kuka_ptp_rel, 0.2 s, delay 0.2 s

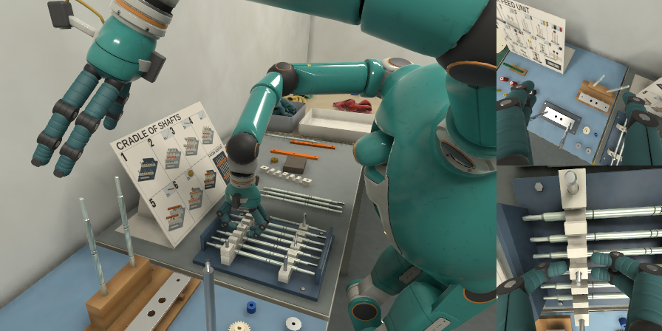R joints 111 19 -96 77 97 -70 -84, 461 82 34, 0 -2 -100, -96 28 -1, 31, tips 0 -25 129, 12 23 130, -12 23 130. L joints 147 83 -113 80 -78 74 -63, 613 406 410, 51 10 -86, 10 -99 -5, 126, tips 0 75 146, 12 -74 146, -12 -74 146. Torso joints 439. Base. Camera 377 760 554, 9 -90 -43, -99 -11 1

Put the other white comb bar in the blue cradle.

R: PTP_REL {A1 1.67, A2 1.25, A3 1.57, A4 1.26, A5 1.15, A6 -1.93, A7 0.16}
R: GRIP(31.0)
